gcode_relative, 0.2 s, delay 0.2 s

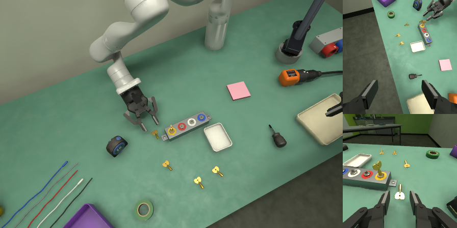R 588 -379 43, 40 76 -52, 88 -47 0, 42. L 507 109 309, 23 -33 -92, -81 -58 0, 85. Camera 814 -117 728, -38 -26 -89, -47 88 -6

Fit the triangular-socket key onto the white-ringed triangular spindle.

T1 G91 G1 X2.9 Y5.5 Z-10.3 A0.1 B-0.6 C-1.3 S32.1
T2 G91 G1 X0.0 Y0.2 Z0.0
